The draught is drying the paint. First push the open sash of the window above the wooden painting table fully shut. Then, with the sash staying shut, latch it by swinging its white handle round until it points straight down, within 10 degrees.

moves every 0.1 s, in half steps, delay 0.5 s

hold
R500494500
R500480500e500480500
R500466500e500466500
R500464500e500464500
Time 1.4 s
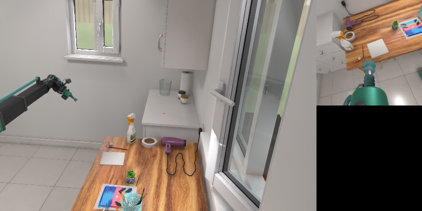C523 R380663648581558489486501401040e337637629

R500472500e500470500
R500484500
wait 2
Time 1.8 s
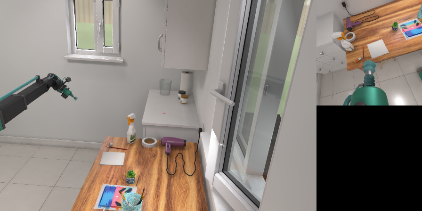C523 R380659648581558489486501401040e337633629

hold
hold
R510494487504504501500
R522484471511508503500
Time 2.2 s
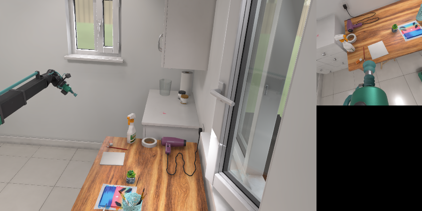C523 R380655648581558489486501401040e337629629

R536472448518512504500
R549466433523516506500
R557460421527520507500
R560456419530520507500
R560456419530522507500
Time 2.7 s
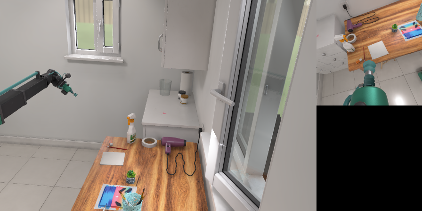C523 R382654647580559489484503401040e339627626

R559458420528522506500
R560456419528524506500
R560458416528524506500
R559458417530524505500
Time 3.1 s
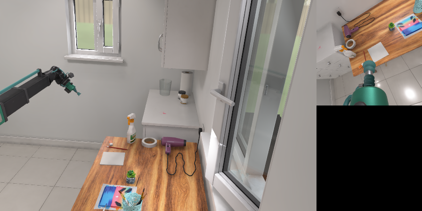C523 R393646631575565491471520406040e352617609

R560456419530524505500
R560456419530526505500
R559458420528526503500
R559458420528526503500
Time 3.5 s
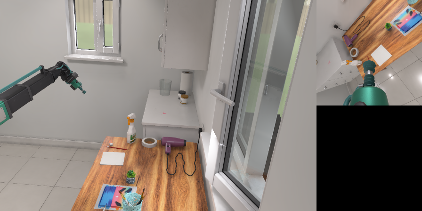C523 R406637613570571493454538419040e365607592

R560456419530526502500
R560456416530526502500
R557458419528526503500
R559456420527528502500
